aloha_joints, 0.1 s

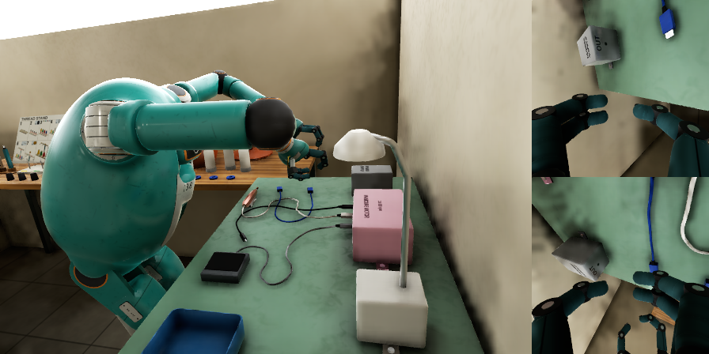R joints 105 44 -85 118 40 -63 -53, 511 63 96, 58 40 -71, -81 35 -47, 30, tips 0 -24 130, 12 23 131, -12 23 130. L joints 81 93 -73 129 40 -35 57, 544 241 114, 71 -31 -64, -54 34 -77, 30, tips 0 24 130, 12 -23 130, -12 -23 130. Torso joints 421. Base. Camera 384 -936 434, -2 95 -32, 100 -1 -9
[1.415, 1.631, -1.276, 2.245, 0.696, -0.610, 0.999, 0.24, 0.000, 0.024, 0.130, 0.012, -0.023, 0.130, -0.012, -0.023, 0.130, 1.827, 0.760, -1.481, 2.059, 0.692, -1.102, -0.931, 0.24, 0.000, -0.024, 0.130, 0.012, 0.023, 0.131, -0.012, 0.023, 0.130, 0.421, 0.000, 0.000, 0.000]

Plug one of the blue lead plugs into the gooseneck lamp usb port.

[1.415, 1.631, -1.276, 2.245, 0.695, -0.609, 0.999, 0.24, 0.000, 0.024, 0.129, 0.012, -0.024, 0.131, -0.012, -0.023, 0.130, 1.913, 0.667, -1.500, 1.861, 1.062, -1.052, -1.172, 0.24, 0.000, -0.024, 0.130, 0.012, 0.023, 0.131, -0.012, 0.023, 0.130, 0.421, 0.000, 0.000, 0.000]
